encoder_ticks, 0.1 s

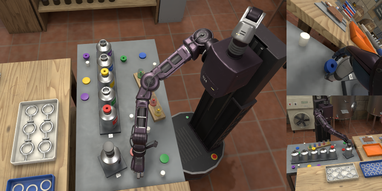R joints 70 0 -112 53 87 -24 -2, 541 133 30, 0 0 -100, 51 86 0, 51, tips 13 7 105, 20 71 105, 5 70 105, -8 34 56, -18 33 50. Torso joints 700. Base. Camera 715 400 1250, -27 -45 -85, -88 47 4
2847,2048,777,2656,3037,1771,2029,51,13,7,105,20,71,105,5,70,105,-8,34,56,-18,33,50,700,0,0,2048

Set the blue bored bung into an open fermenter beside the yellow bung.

2846,2048,776,2656,3035,1773,2031,43,12,11,105,20,66,105,5,65,105,-8,34,56,-17,33,49,700,0,0,2048
